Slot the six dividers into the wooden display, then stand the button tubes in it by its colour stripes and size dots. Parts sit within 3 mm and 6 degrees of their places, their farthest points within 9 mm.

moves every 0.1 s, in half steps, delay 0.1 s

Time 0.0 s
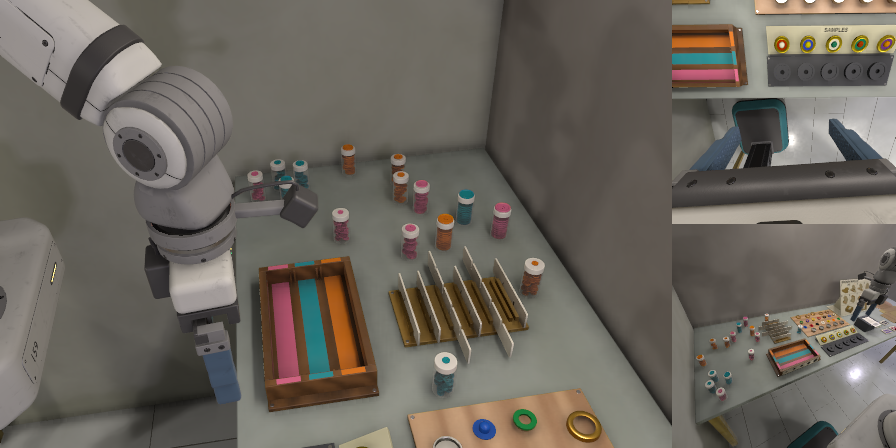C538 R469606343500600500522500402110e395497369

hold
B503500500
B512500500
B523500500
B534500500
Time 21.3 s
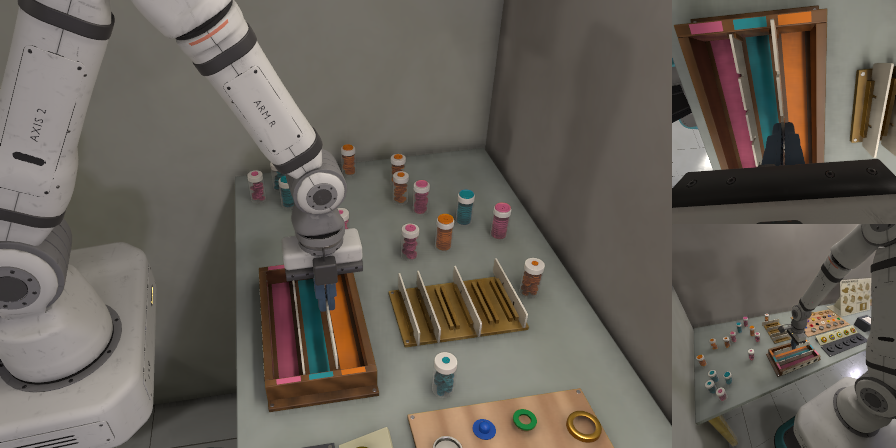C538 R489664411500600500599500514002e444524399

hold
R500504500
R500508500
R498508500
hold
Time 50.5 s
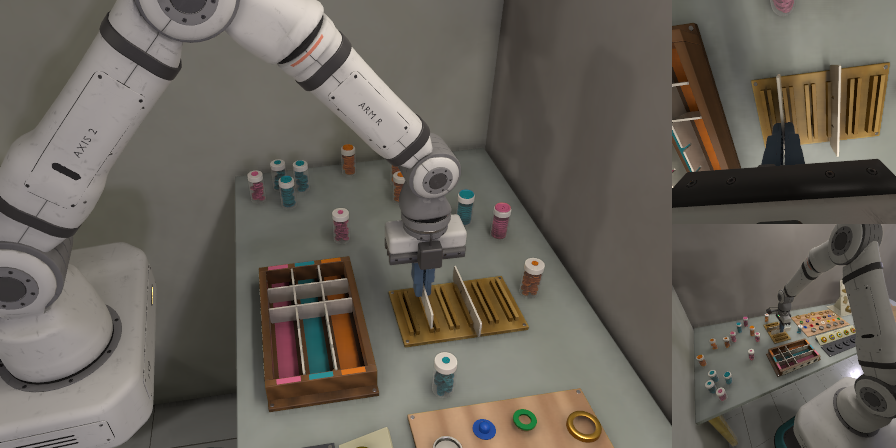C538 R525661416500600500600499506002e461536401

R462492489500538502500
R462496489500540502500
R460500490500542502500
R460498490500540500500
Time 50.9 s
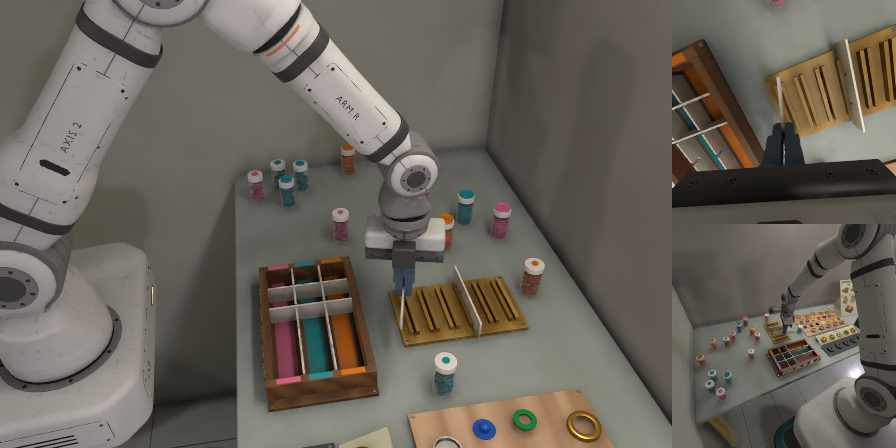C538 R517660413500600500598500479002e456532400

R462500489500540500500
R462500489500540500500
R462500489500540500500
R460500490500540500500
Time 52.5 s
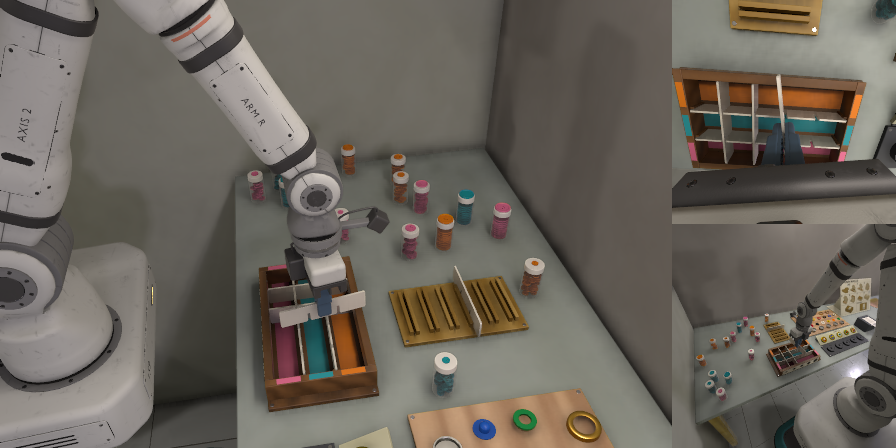C538 R486660405500600500523500403002e439522395

R481500495500520500500
R492500497
hold
hold
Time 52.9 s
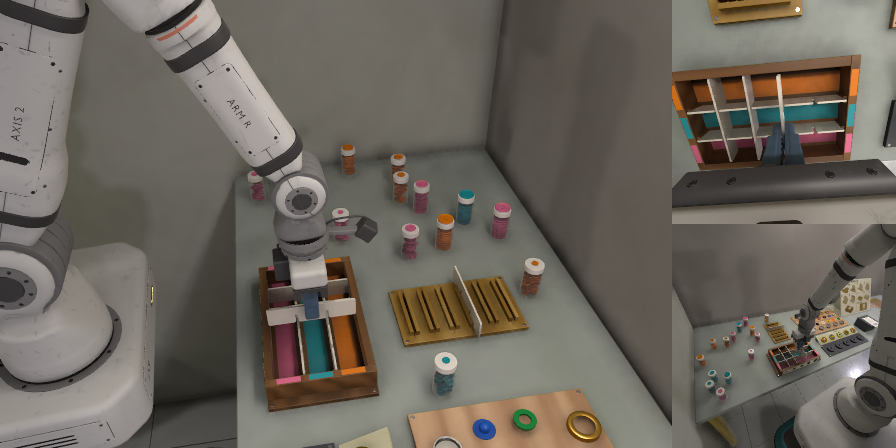C538 R484660404500600500514500401002e437521395

R500510500
R500518500
R500520500
R500514502500502500500
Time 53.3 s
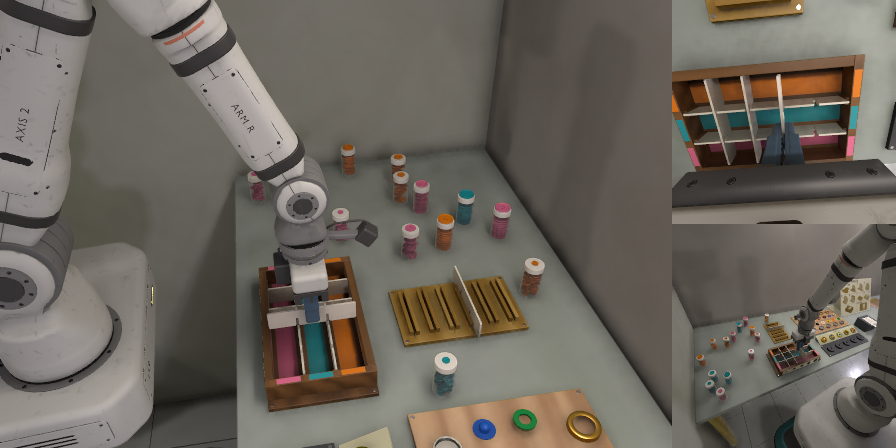C538 R484662404500600500515500401002e439522395

R500512500
R500510500
R500506500
hold
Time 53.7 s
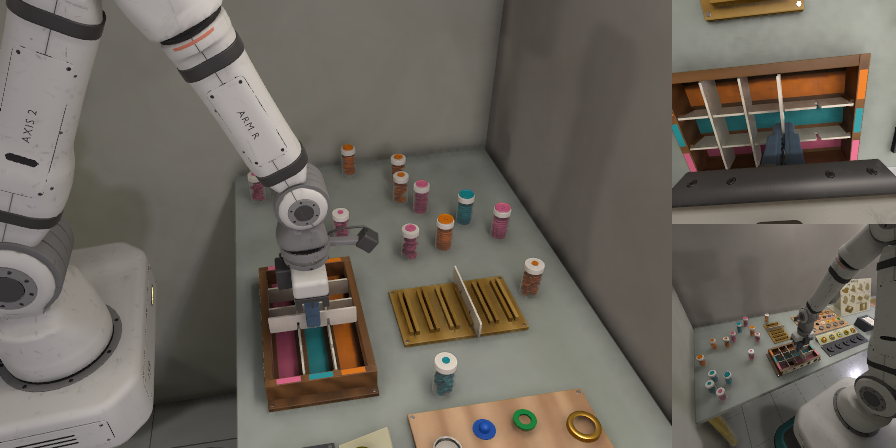C538 R484665404500600500514500401002e442523396

hold
R500510500
R500518500
R500520500
R500518500
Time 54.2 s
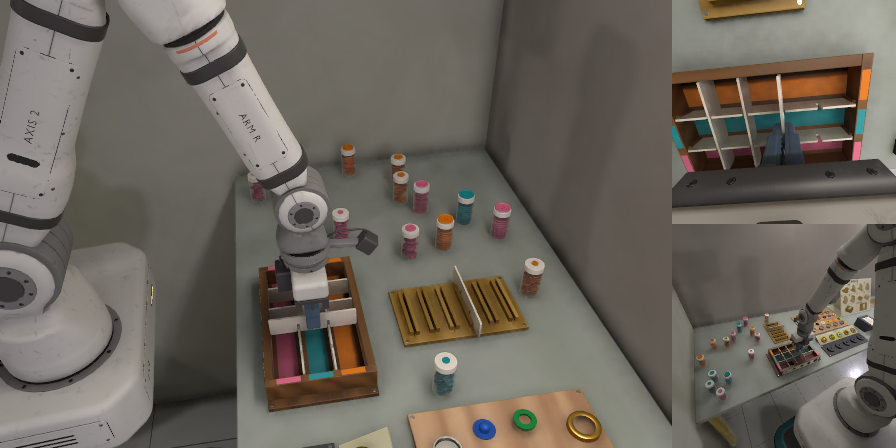C538 R484666404500600500514500401002e443524396

R500520500
R500524500
R500524500
R500518500
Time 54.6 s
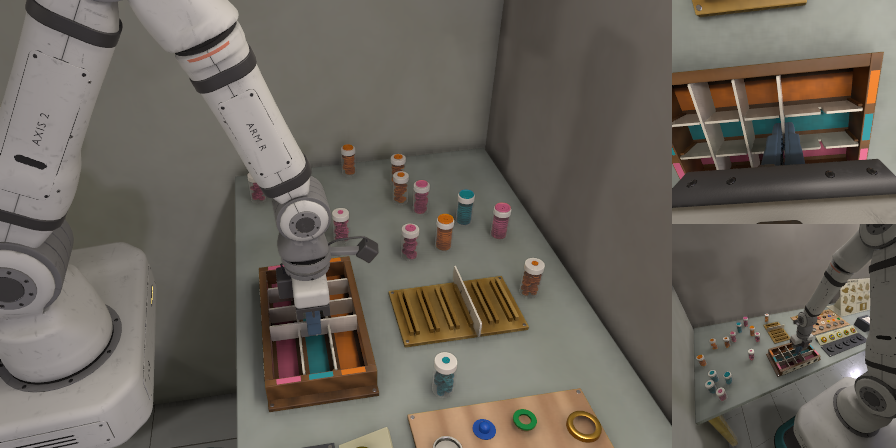C538 R484670404500600500514500401002e447526397

hold
R498506500
hold
hold
R500500500
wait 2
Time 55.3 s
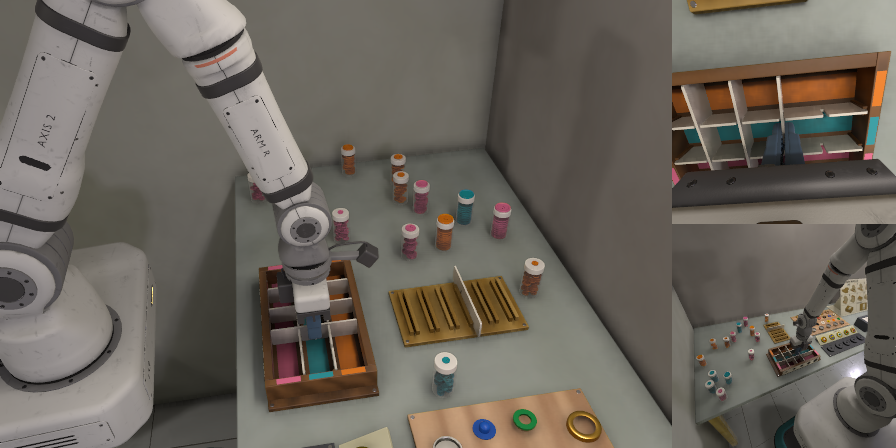C538 R484671404500600500514500401002e448527397

hold
R500500500500500500513
hold
hold
hold
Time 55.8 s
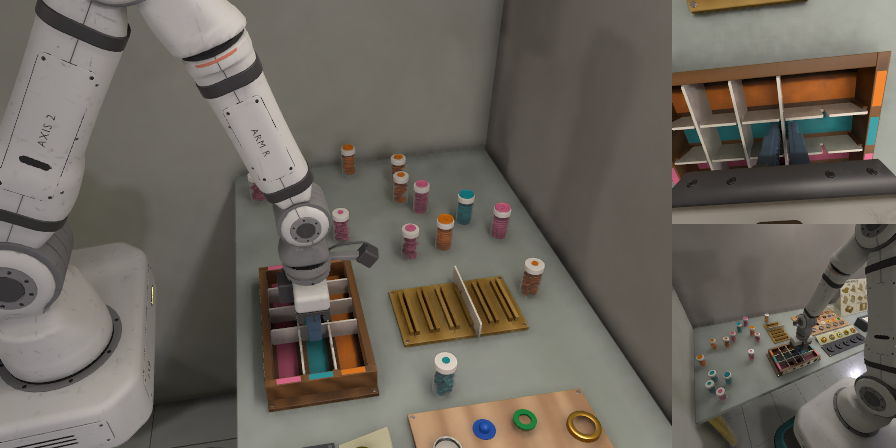C538 R484672404500600500514500401015e448527397

R500494500
R500478500
R504460499500496500500
R512446502500490500500
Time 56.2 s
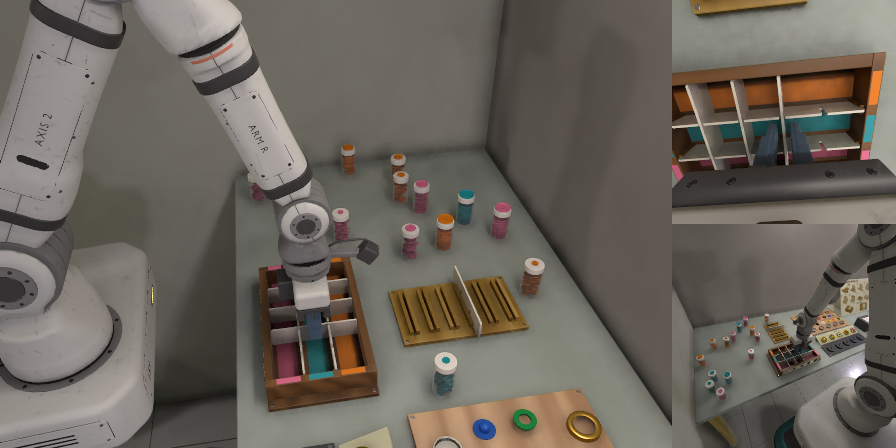C538 R484668404500600500515500401015e445525396

R527450506500482500503
R542468512500472500500
R550488513500464500500
R554498512500460500500
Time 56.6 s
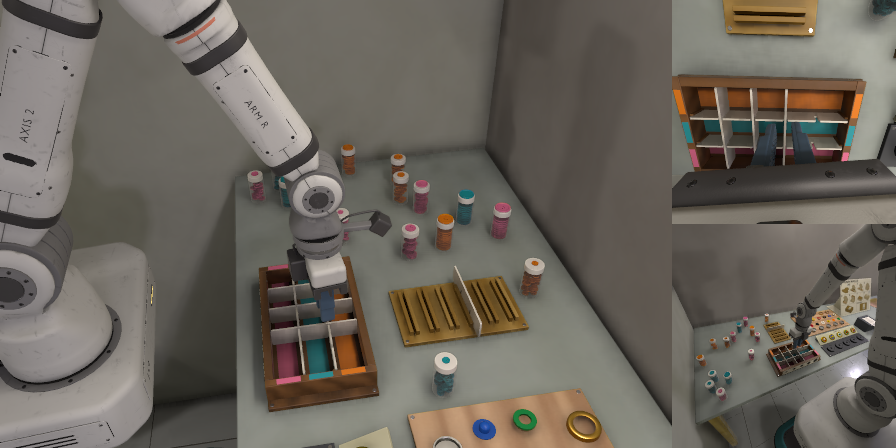C538 R490661406500600500529500404018e441523396

R554500512500460500500
R554500512500460500500
R554500512500460500500
R554500512500460500500
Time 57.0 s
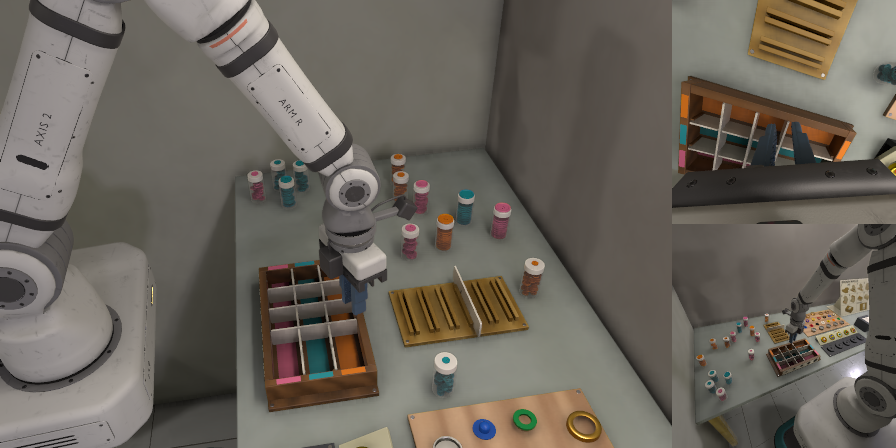C538 R503661409500600500557500418018e448527397

R554500512500462500500
R555500514500462498500
R555500514500460498500
R552498513500460500500
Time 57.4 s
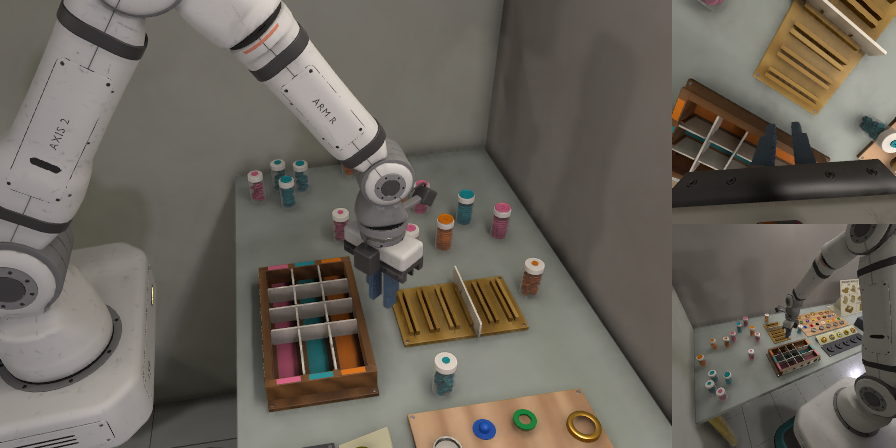C538 R512661411500600500575500433018e453530398

R554500512500460500500
R554500512500460500500
R554500512500460498500
R552498513500462498500
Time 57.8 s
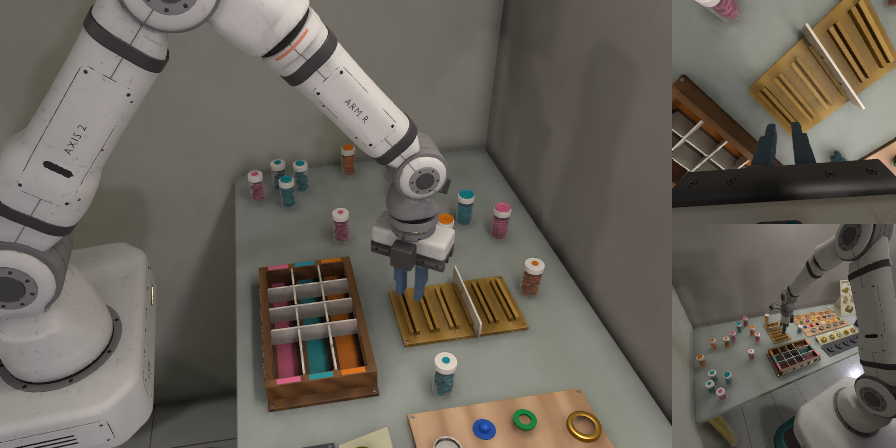C538 R524661414500600500592500460018e460536400

R552498513500462500500
R555500514500460500500
R555500514500460500500
R554500512500460498500
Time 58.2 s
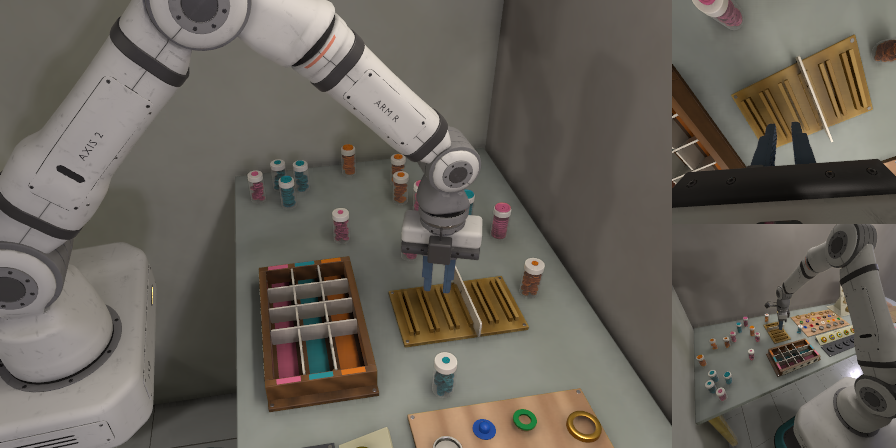C538 R535661417499600500599501487018e466541402

R550500511500462498500
R546500511500466500500
R538498509500474500500
R521500505500486500500
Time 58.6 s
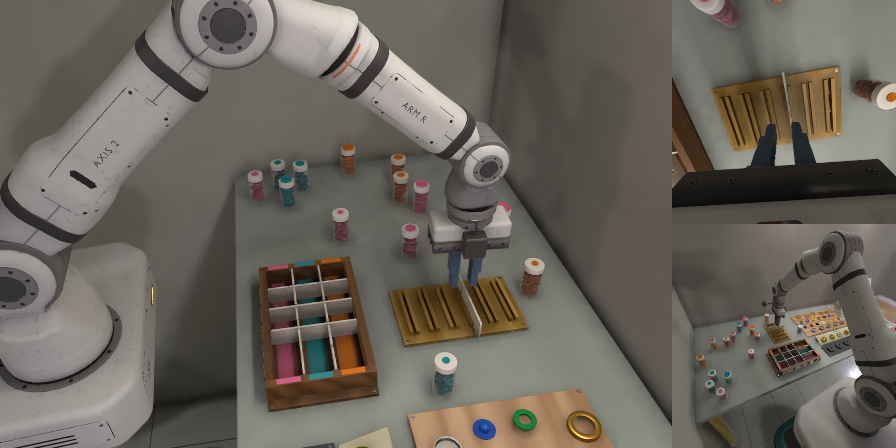C538 R544661419499600500600501509018e470546403

hold
hold
R498510500
R498524500500498500500
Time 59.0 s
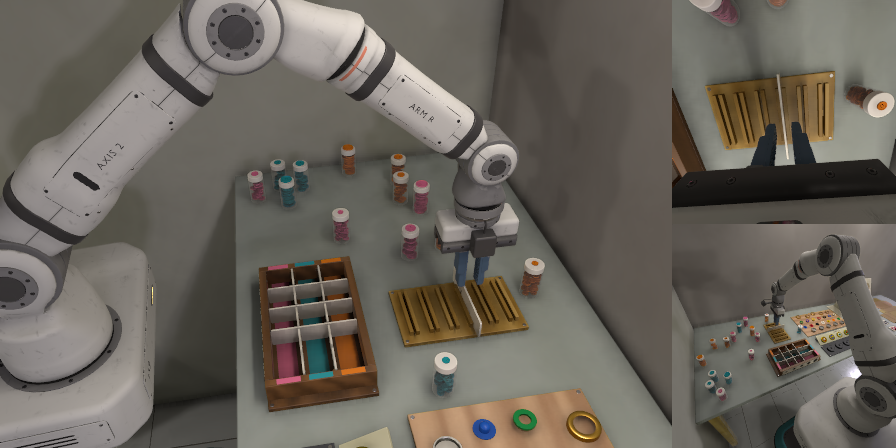C538 R545661419500600500599500512018e472547403

R498538500500496500500
R500542500
R500540498
R500532498
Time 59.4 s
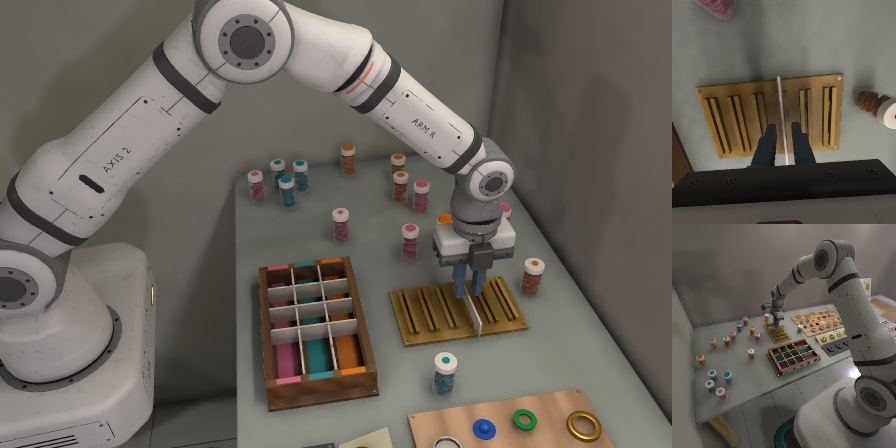C538 R545668419500600500599500514018e474550404

R500516500
R500504500500498500500
R500500500
R500500500500500500482
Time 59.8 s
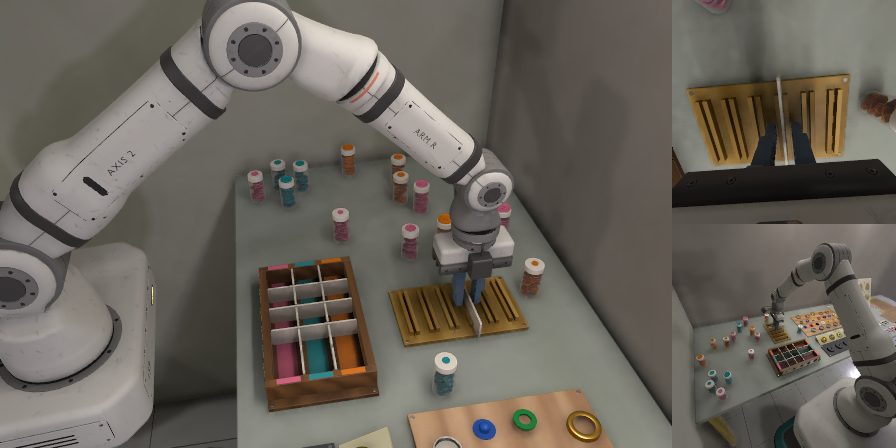C538 R545671419500600500599500515018e476552404

hold
hold
hold
hold
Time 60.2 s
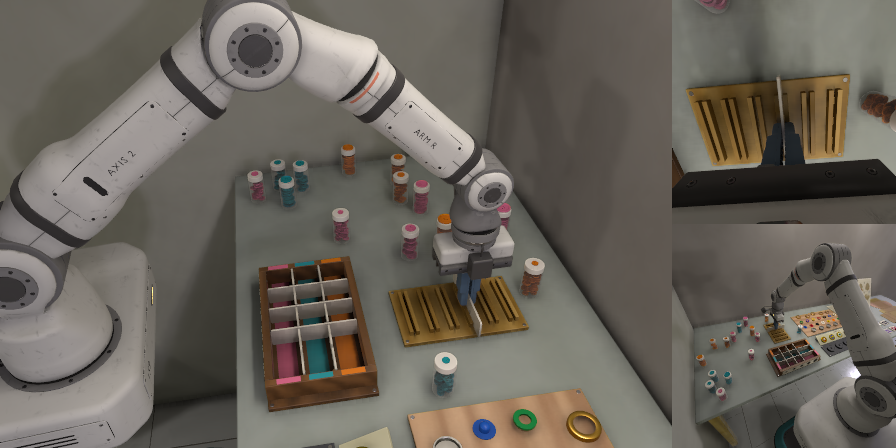C538 R545672419500600500599500514002e476553404

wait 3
R498478498
R496458499
R487442494500508498500
R476446489500518500500
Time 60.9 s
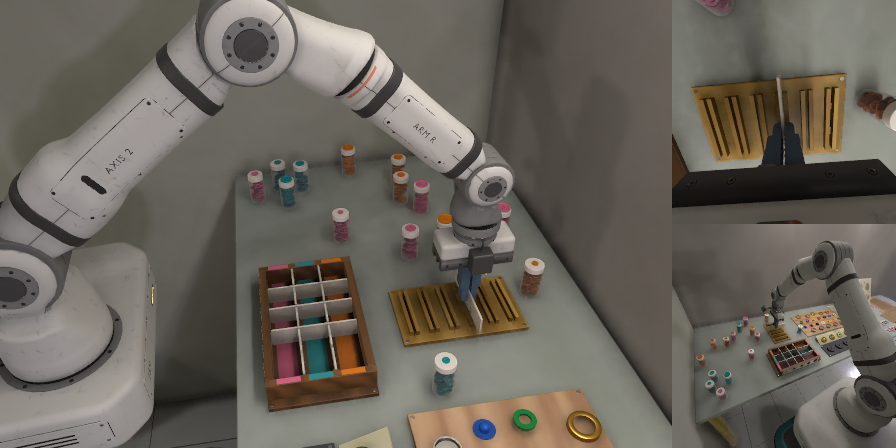C538 R545666419500600500599500514002e472548403

R463462483500530500500
R455482480500536502500
R448496477500538500500
R448498477500540500500
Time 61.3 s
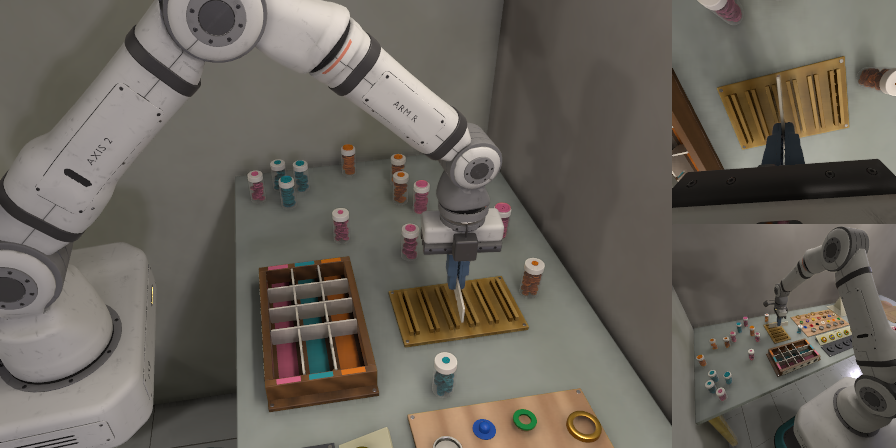C538 R539660416500600500600500497002e467542401

R446498476500540500500
R446500478500540502500
R446502478500540502500
R448500477500540500500
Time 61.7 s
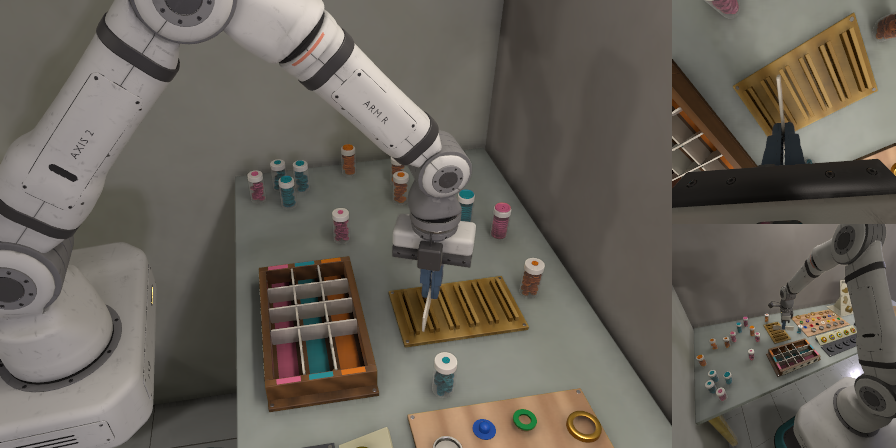C538 R528660411500600500595500469002e462537399

R446498478500540500500
R448498477500540500500
R448500477500540500500
R446500476500540500500
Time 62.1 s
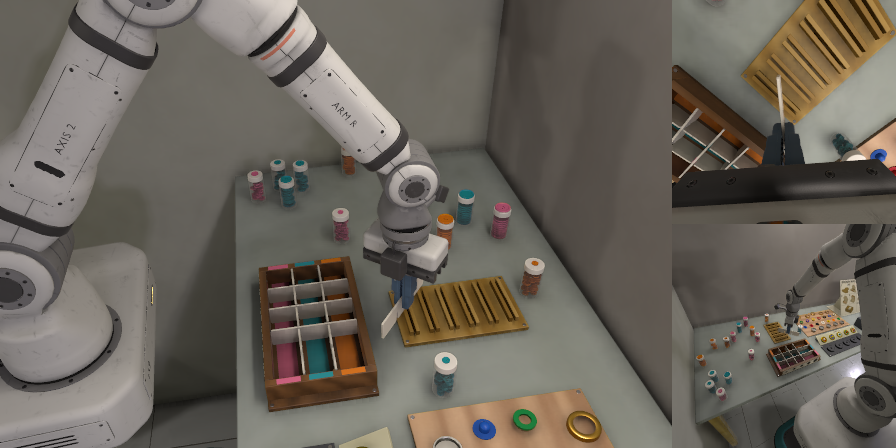C538 R516660406500600500581500441002e454531396

R446500478500538500500
R446500478500538502500
R448500477500540502500
R448500475500540500500
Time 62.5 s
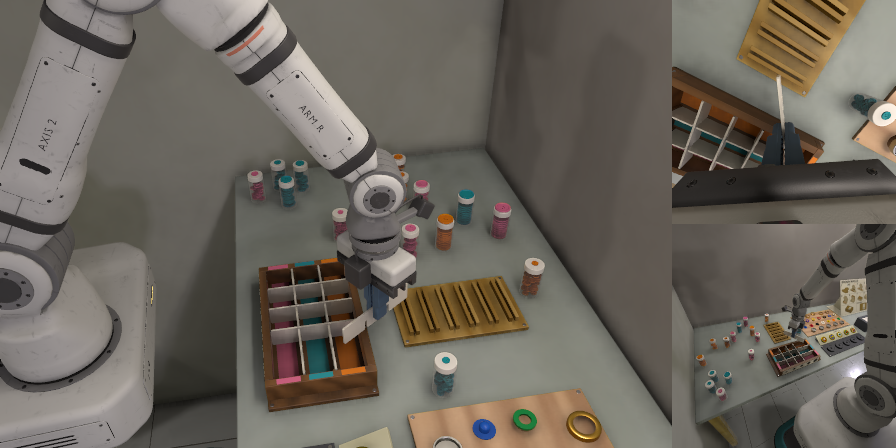C538 R507660402500600500565500424002e450528394

R446500478500540500500
R446500478500540500500
R448500477500540502500
R448498477500538500500
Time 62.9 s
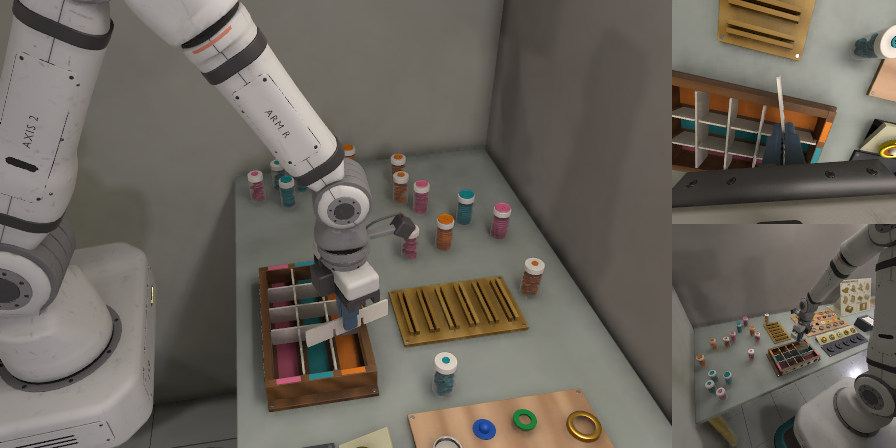C538 R496660398500600500541500409002e444524392

R453500481500536500500
R459500484500530500500
R476500489500518502500
hold
